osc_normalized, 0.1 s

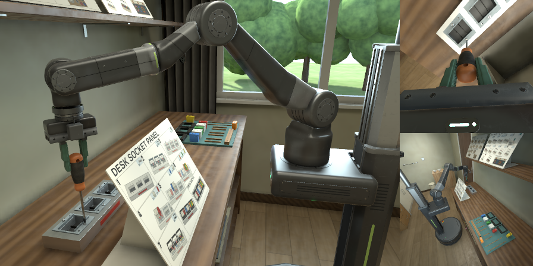R 668 367 226, 0 0 -100, -63 -78 0, 31. Base. Camera 216 979 541, 20 -93 -32, -98 -21 0

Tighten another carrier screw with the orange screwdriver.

[-0.004, -0.002, -0.016, 0.003, 0.000, 0.069, 0.61, 0.000, 0.000, 0.000]
